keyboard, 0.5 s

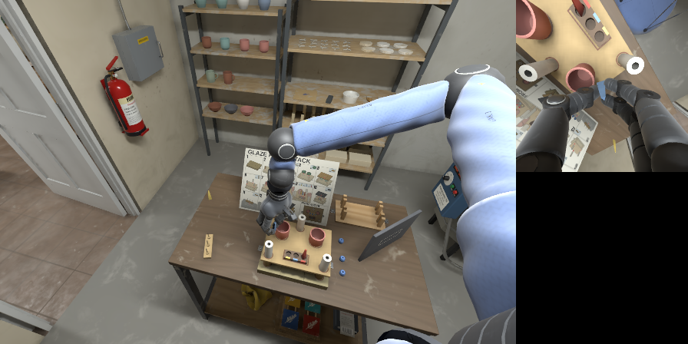R 53 716 477, -4 100 3, -84 -2 -55, 1, tips 0 -12 177, 15 12 179, -15 9 177. Base. Camera 908, 0 68 73, 100 0 0

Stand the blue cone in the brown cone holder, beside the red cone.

> d70 f21 s64 e1 x1
